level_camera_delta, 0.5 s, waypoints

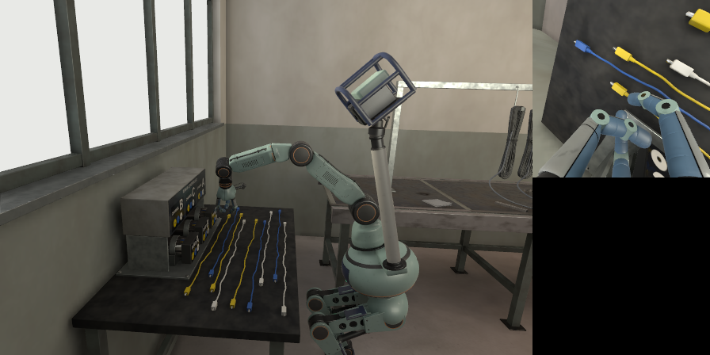R -174 545 1539, 2 92 40, -8 40 -91, 29, tips 0 29 103, 17 10 147, -17 10 147. Base. Camera 599, 1 24 97, 100 -3 0

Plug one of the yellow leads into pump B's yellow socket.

R503535525500500500499t500500500i500500500m500500500 B500500500
